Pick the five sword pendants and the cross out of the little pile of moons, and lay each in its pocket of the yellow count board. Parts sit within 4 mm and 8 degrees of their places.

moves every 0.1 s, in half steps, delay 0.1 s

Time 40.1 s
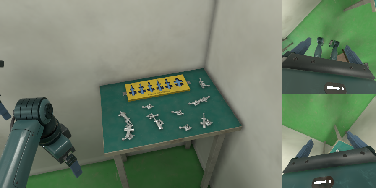C544 R439639326500600500421500561110e434598252 L372633373501600501578500438110e297589381

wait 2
B500498502
B501495505
B501493507
B502491509
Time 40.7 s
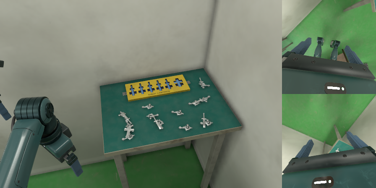C544 R439639327500600500420500560110e436598253 L373633373501600501579500439110e298589379

B502489511
B502487513
B503485514
B503483517
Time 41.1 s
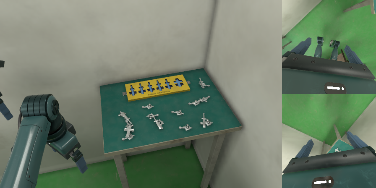C544 R442639329500600500418500557110e442598255 L374633373501600501581500442110e299589376

B504481519
B504479521
B504477523
B504475525
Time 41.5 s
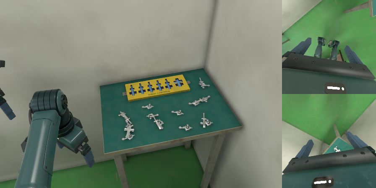C544 R447639333500600500415500552110e451598259 L376633372501600501585500447110e300589371

B505474526
B506472528
B506471529
B506469531
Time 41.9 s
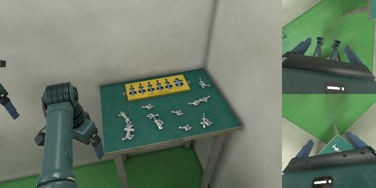C544 R452639339500600500411500545110e463598265 L378633372501600501589500454110e303589365

B506468532
B507466534
B507465535
B507464536
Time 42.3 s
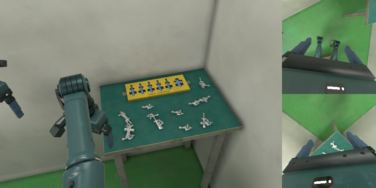C544 R458639346500600500407500536110e476598274 L381633372500600501593500464110e307589357

B507463537
B508463537
B508462538
B508461539
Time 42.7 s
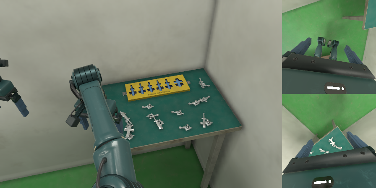C544 R464639354500600500404500526110e487598282 L384633372500600501596500473110e312589351

B508460540
B508460540
B508460540
B509459541
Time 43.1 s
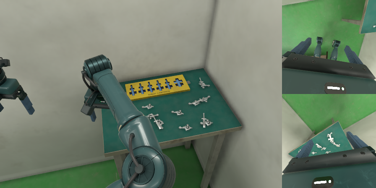C544 R469639365500600500401500513110e503598299 L388633372500600501599500486110e320589341

B509459541
B508459541
B508460540
B508461540
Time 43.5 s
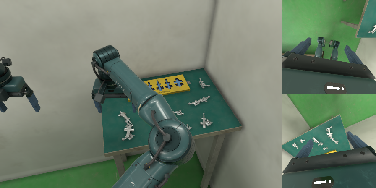C544 R473639375500600500400500502110e513598311 L392633373500600501600500497110e326589335

B508461540
B508461539
B508461538
B508462538
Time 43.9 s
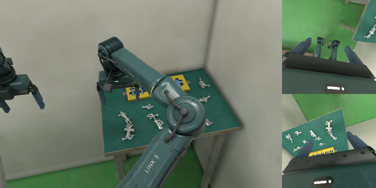C544 R476639387500600500401500489110e525598332 L395633375500600501599500510110e337589328

B507463537
B507464536
B507465534
B507467533
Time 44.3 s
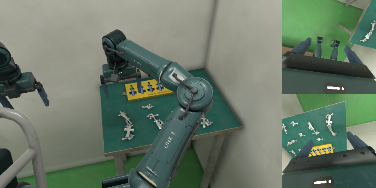C544 R477639398500600500402500478110e532598347 L399633376500600501598500521110e345589323

B506468532
B506469531
B506471529
B506472528
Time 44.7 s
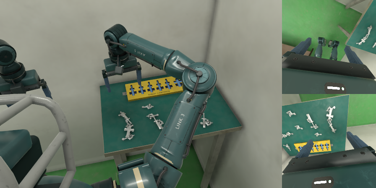C544 R477639405500600500405500470110e535598358 L401633378500600501596500529110e351589321

B505474526
B504476524
B504477523
B504479521
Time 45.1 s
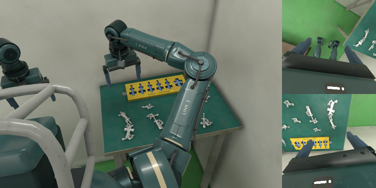C544 R477639414500600500407500462110e539598373 L403633379500600501593500537110e359589318

B504481519
B503483517
B503485515
B502487513
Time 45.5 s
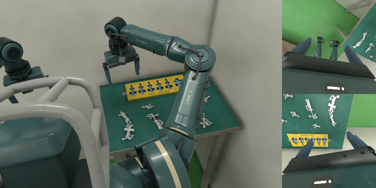C544 R476639419500600500410500457110e540598382 L404633381500600501591500542110e364589317

B502490510
B501492508
B501494506
B501495505
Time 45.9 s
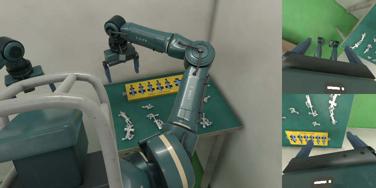C544 R475639421500600500411500455110e541598386 L404633381500600501590500544110e366589317

hold
hold
hold
R499510498499500498460
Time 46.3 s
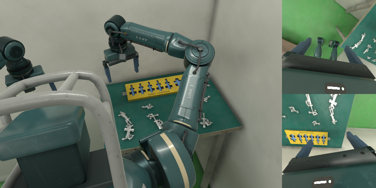C544 R475639421500600500411500454110e541598387 L404633381500600501589500545110e366589317

R498526494496498498460
R494558489491494495460
R492588483487492493460
R489606480484490493460e481530521
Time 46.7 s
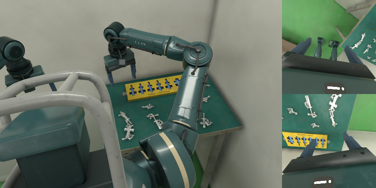C544 R474651419503600494413500451079e539602389 L404633381500600501589500545110e366589317

R488610479482490491460
R488610479484490490460
R489606480485490491460
R492590483487492493500
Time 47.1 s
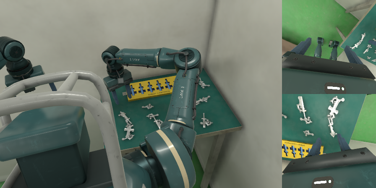C544 R471675415512598482417500445043e533610394 L404633381500600501589500545110e366589317

R493568488491494495500
R495540491495496497500
R497518497
R500506500500498500500
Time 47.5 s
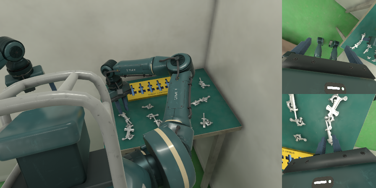C544 R470685413515596478418500442021e529615396 L404633381500600501589500545110e366589317

R500502500
hold
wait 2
R500508500498502501500
R500516500497502503500e498502501
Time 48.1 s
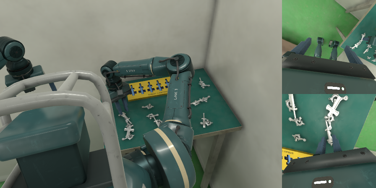C544 R470686413515596478419499442021e529616396 L404633381500600501589500545110e366589317

R502522499497500503500
R500522497
R500518497498500501500
R500512500
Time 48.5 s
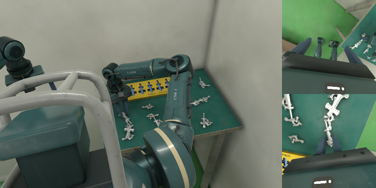C544 R470690413514596476419497442021e529617397 L405633381500600501589500545110e366589317

R498506501
R500504500
hold
hold
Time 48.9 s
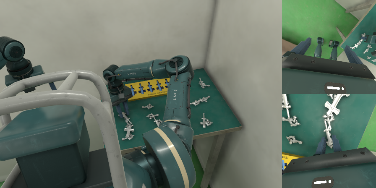C544 R470691413513596476419497442021e529618397 L404633381500600501589500545110e366589317

R500500500500500500478
hold
hold
hold
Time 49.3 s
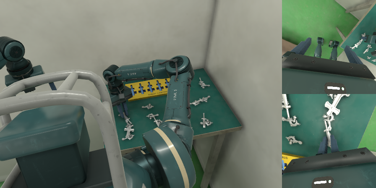C544 R470692413513596476419497442009e529618397 L404633381500600501589500545110e366589317

hold
hold
R500492500
R500482500
R501472504500508500500
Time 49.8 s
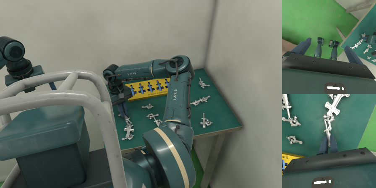C544 R470690413513596476419497442008e529617397 L404633381500600501589500545110e366589317

R505468509500520500500
R514472517500544500500
R523480528500566500500
R528488534499580498500e537498488
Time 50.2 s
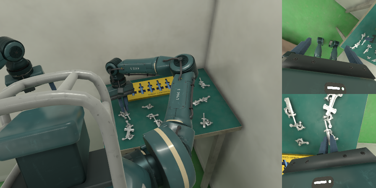C544 R473684416505596473405497469008e534616395 L404633381500600501589500545110e366589317

R527496537499588498500e540498486
R527500537502588499500e540500486
R529502536502588499500e543500483
R529500536500588500500
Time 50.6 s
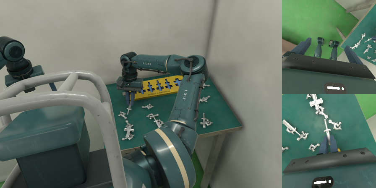C544 R479683424488596475406497534008e543616392 L405633381500600501589500545110e366589317

R527500537500590500500
R527500537499588498500
R529500536499588498500
R529502536500590500500
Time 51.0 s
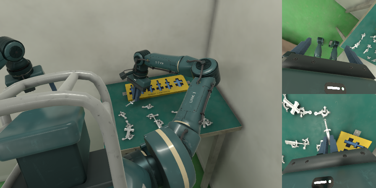C544 R484683431477596484440498580008e549616389 L404633381500600501589500545110e366589317

R527500537500590500500
R527500537499588498500e527508483
R526500536499588498500e524512486
R526500536500588500500e518510491
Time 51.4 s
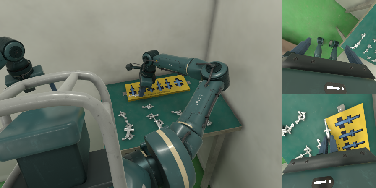C544 R490684439472596502503499600008e556618385 L404633381500600501589500545110e366589317

R527500537500588500500e512498490
R529502536500590500500e506502495
R527502537500590500500e502504499
R529506536500586500500e492500506
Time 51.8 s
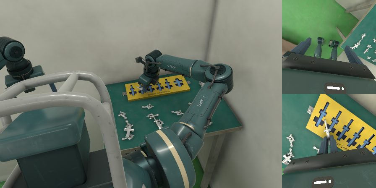C544 R497684448480596520570500571008e559619384 L404633381500600501589500545110e366589317

R525510534500582500500
R523514528500570500500
R518514522500554500500
R510512512500534500500e492508506
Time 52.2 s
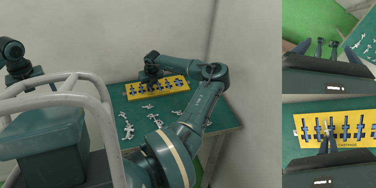C544 R502686455492596527596500527008e556619386 L405633381500600501589500545110e366589317

R505508506500518500500e497512505
R503504503e498510504
hold
hold
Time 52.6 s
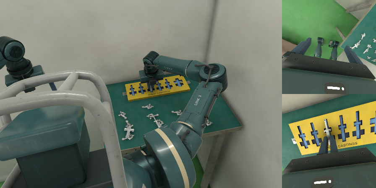C544 R503688456495596527598500519008e555620386 L405633381500600501589500545110e366589317

hold
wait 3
R500506500500500503500
R500512500499502506500
R501514502
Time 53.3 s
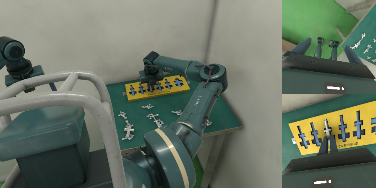C544 R502688456493596527598502519008e556621386 L404633381500600501589500545110e366589317

R501512502
R500510500
hold
R500502500
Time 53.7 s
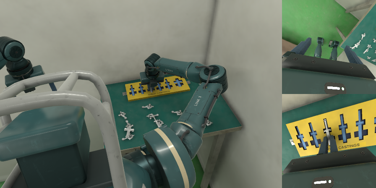C544 R503691456492596527598503518008e556622386 L404633381500600501589500545110e366589317

R500502500500500500510
R500500500500500500505
hold
hold
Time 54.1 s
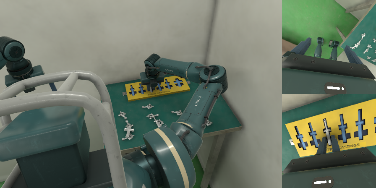C544 R503691456492596527598503518013e556622386 L405633381500600501589500545110e366589317

hold
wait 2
R500494500
R500484497500500500509
R501474489500498500500
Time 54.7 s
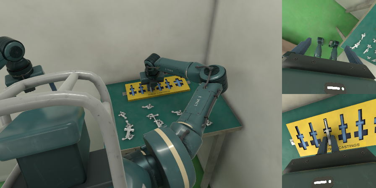C544 R503689456492596527598503518016e556621386 L404633381500600501589500545110e366589317

R503470475
R506472444497494500500
R509478413496492498500
R510488394496490498500
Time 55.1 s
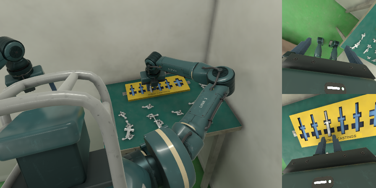C544 R504684444492596526598502522022e564621380 L404633381500600501589500545110e366589317

R509498387496490498500
R511502383496490498500
R511502383495488497500
R511504386495488497500
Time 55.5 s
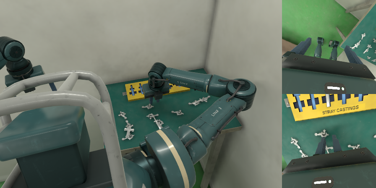C544 R506683423492597524596501528022e573625371 L405633381500600501589500545110e366589317

R509508390494490499500
R509510408496492498500
R506508428496494498500
R503508456496496498500
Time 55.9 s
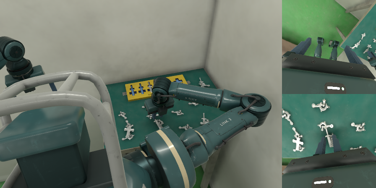C544 R509685400492597521594500535022e582633359 L404633381500600501589500545110e366589317

R502506478
R501504492
hold
hold
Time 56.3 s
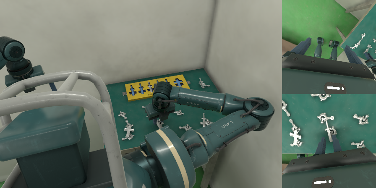C544 R509686397492598520593500536022e583633358 L404633381500600501589500545110e366589317

hold
hold
R501508502502498499500
R503518500
R503522500502498499500
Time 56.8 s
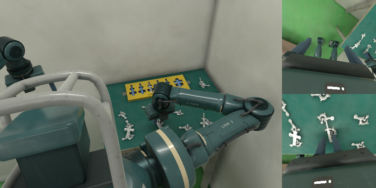C544 R509688397493598520593499537022e583633358 L404633381500600501589500545110e366589317

R503522500
R500518500
R500514500
R500508500
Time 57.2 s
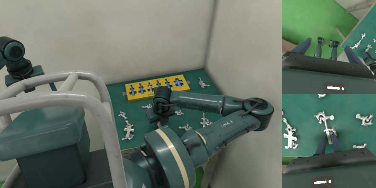C544 R509692397493598521593499537022e583634358 L404633381500600501589500545110e366589317

hold
hold
R500500500500500500478
hold
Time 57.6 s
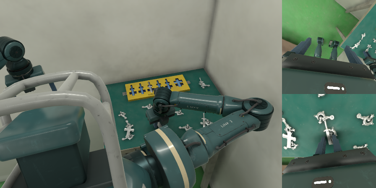C544 R509692397493598521593499537021e583634358 L404633381500600501589500545110e366589317

hold
hold
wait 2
R500492500
R498482501
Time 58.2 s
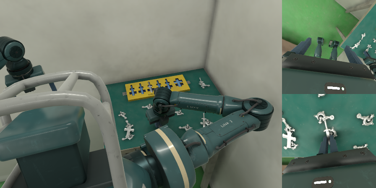C544 R509692397493598520593499537008e583634358 L404633381500600501589500545110e366589317

R495472509
R486466524500502500500
R471470554500506500500
R456478582500510500500e449450574
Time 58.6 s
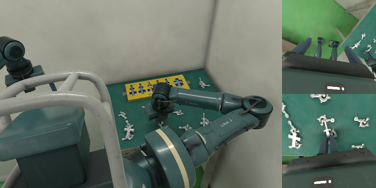C544 R507686401493598521593499536008e579630363 L405633381500600501589500545110e366589317

R447490597500510500500e434440581
R445496604500510500500
R443500608501512502500
R442502606501512502500
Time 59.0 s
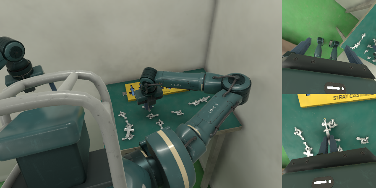C544 R497683419495598520595499530008e568621377 L404633381500600501589500545110e366589317

R442506606501512502500
R445510601501510502500e410488551
R454514586501510502500
R465516564
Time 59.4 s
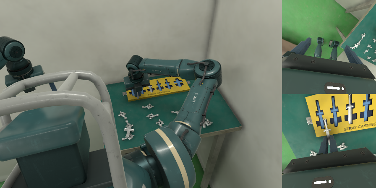C544 R483685444495598520598500521008e544617392 L404633381500600501589500545110e366589317

R480514539503504500500
R491510520
hold
R501504502
